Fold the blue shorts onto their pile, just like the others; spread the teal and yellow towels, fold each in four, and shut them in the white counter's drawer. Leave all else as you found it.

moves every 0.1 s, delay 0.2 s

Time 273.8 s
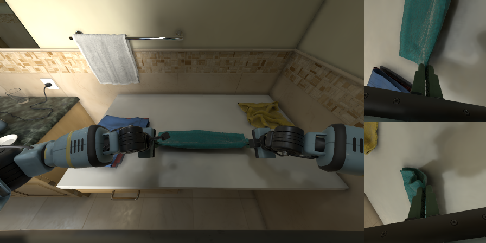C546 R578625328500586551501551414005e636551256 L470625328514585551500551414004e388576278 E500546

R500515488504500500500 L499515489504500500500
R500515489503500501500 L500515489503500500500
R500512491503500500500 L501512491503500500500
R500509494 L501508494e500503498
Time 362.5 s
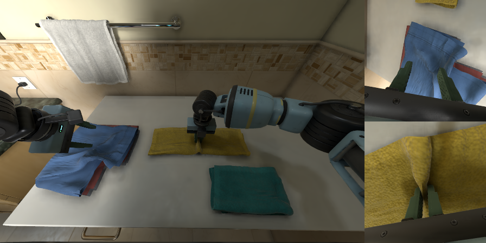C546 R519619332499600501600501497010e585552294 L425582309509588547499547412049e359557243 E500546

R501504500500500500495
R501504500500500500495
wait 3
R500503500
hold
hold
R500495500
R501488500
R501479500
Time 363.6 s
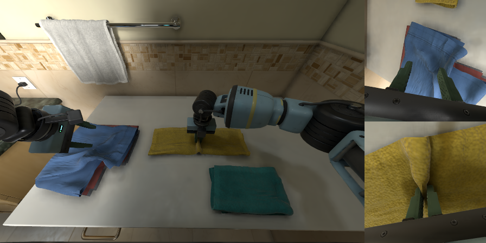C546 R519619332500600501600500497009e585551294 L425582309509588547499547412049e359557243 E500546

R500471500499500500500
R500467500499499499500
R500467500
R500467500500501500500
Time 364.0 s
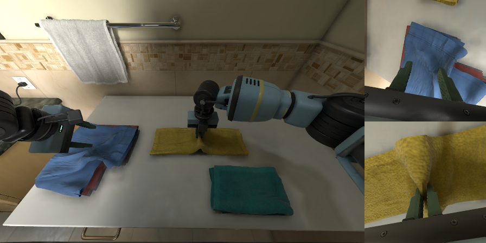C546 R519607332500600500600500497009e586546294 L425582309509588547499547412049e359557243 E500546

R499466500500504500500
R498464501500504500500
R498465501500504500500
R498466501499505500500
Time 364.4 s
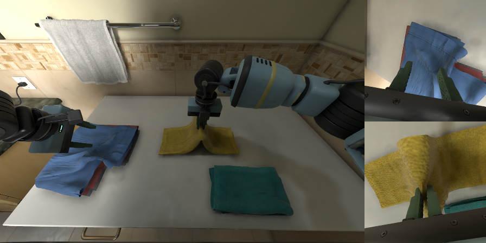C546 R519592332500600500600500494009e586538294 L425582309509588547499547412049e359557243 E500546

R498468502499505500500
R497472502500506500500
R496475502501508500500
R495476504501512501500e495484498
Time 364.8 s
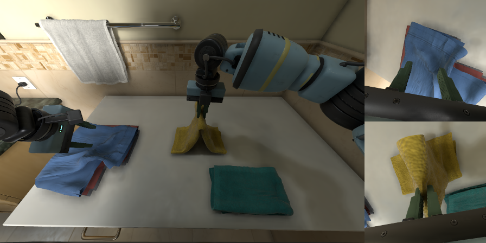C546 R518578332500600499599500486009e584532294 L425582309509588547499547412049e359557243 E500546

R494478505501516502500
R492479507501518503500
R491480509501518503500
R490481510502518502500
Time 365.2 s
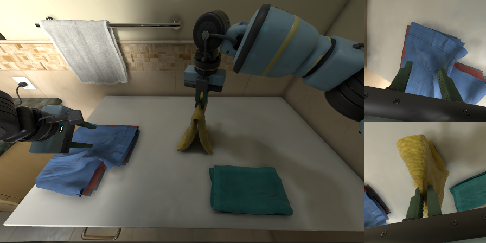C546 R515568335497600501594503465009e580526293 L425582309509588547499547412049e359557243 E500546

R490483510502517502500
R489484511501517503500
R490487512501518503500
R490491512502518502500
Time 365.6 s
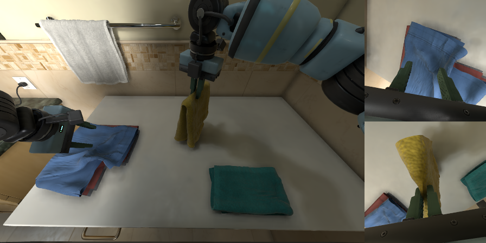C546 R510560339495600504581507442009e575522293 L425582309509588547499547412049e359557243 E500546

R489494512502518502500
R490497511502517502500
R490499512503517502500
R491500513504518501500
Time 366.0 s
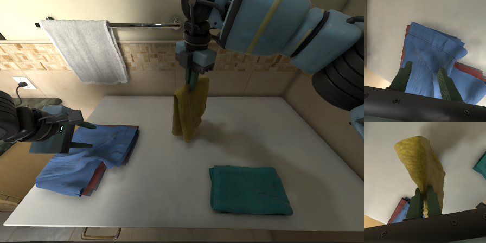C546 R506557344493599508563511423009e569520294 L425582309509588547499547412049e359557243 E500546

R490500513503518501500
R490499513503518502500
R490499513504517501500
R491499513504517501500
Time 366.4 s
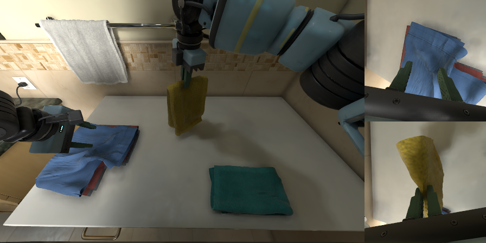C546 R502557350494599515540516410009e563520294 L425582309509588547499547412049e359557243 E500546

R491500514503518501500
R491500515503518501500
R490499514504517501500
R492499511503513501500
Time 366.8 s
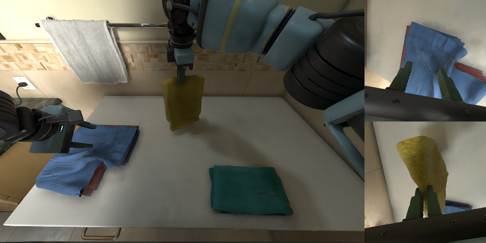C546 R498557356498598520515520403009e553519293 L425582309509588547499547412049e359557243 E500546

R495500508502509501500
R497500505501506501500
hold
hold
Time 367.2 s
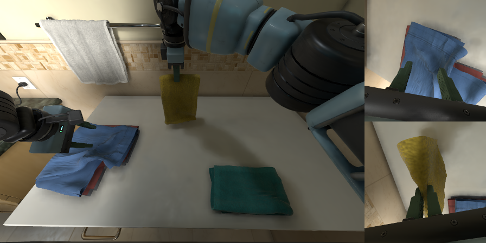C546 R495557360500597524500524403009e547520292 L425582309509588547499547412049e359557243 E500546

hold
hold
B497501500
B488505500
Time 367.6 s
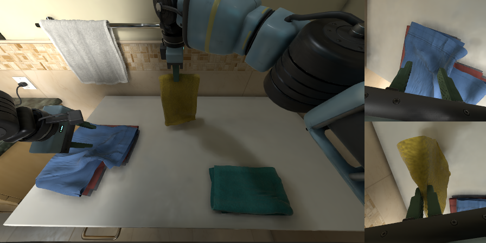C546 R495557360500597524500524403009e547520292 L425582309509588547499547412049e359557243 E500546

B474511499
B461516499
B452520499
B448521499
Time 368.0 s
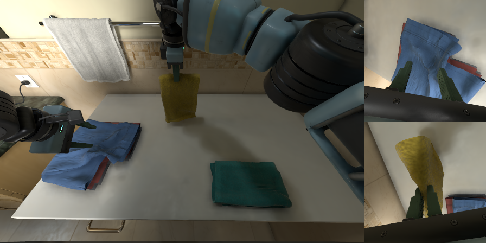C546 R495557360500597523500523403009e547520292 L425582309509588547499547412049e359557242 E500546

B450521499
B456518499
B465514499
B478509500
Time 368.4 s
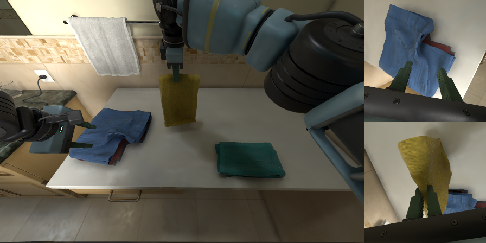C546 R495557360500597524500524403009e547520293 L425582309509588547499547412049e359557244 E500546

hold
hold
hold
hold
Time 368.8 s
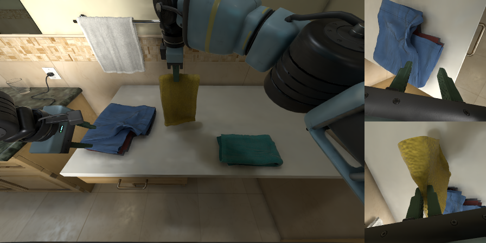C546 R495557360500597524500524403009e547520292 L425582309509588547499547412049e359557243 E500546

hold
hold
hold
hold
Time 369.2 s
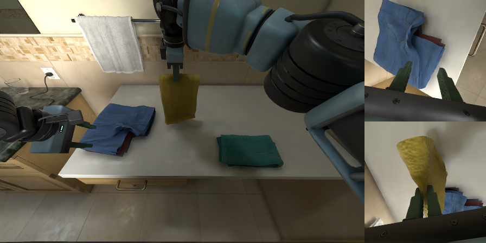C546 R495557360500597524500524403009e547520292 L425582309509588547499547412049e359557243 E500546

hold
hold
hold
hold
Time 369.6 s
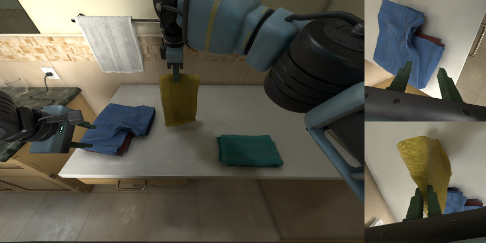C546 R495557360500597524500524403009e547520292 L425582309509588547499547412049e359557243 E500546

hold
hold
hold
hold
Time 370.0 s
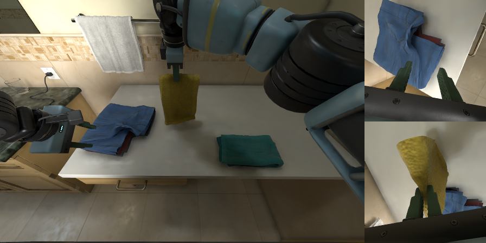C546 R495557360500597524500524403009e547520292 L425582309509588547499547412049e359557243 E500546

hold
hold
hold
hold
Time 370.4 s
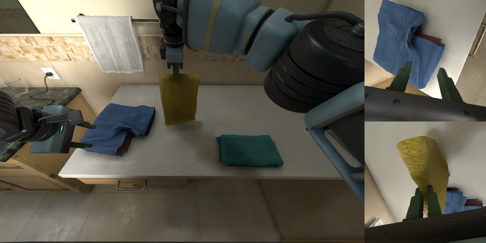C546 R495557360500597524500524403009e547520292 L425582309509588547499547412049e359557243 E500546

hold
hold
hold
hold
